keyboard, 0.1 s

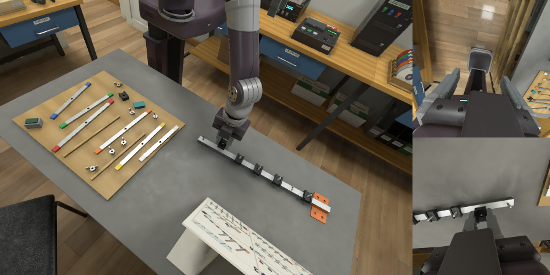R 142 523 351, 1 100 0, -88 1 48, 25. L 306 271 788, 0 100 0, -55 0 -83, 94. Base. Camera 593, 13 81 57, 99 -16 0

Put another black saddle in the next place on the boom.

R> f2 w1 x25
